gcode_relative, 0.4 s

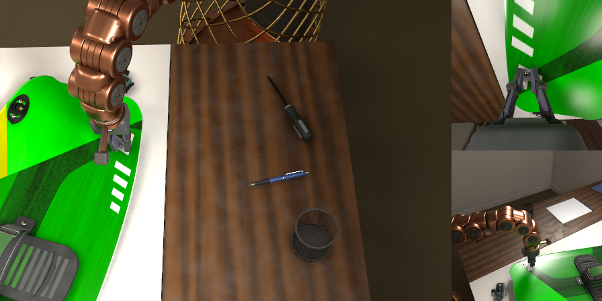R 732 291 67, -1 -1 -100, 68 -73 0, 15. Camera 954 839 1082, -32 -33 -89, -69 72 -1

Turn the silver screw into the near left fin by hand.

G91 G1 X-0.2 Y-0.7 Z1.7 A0.3 B0.5 C40.2 S14.8
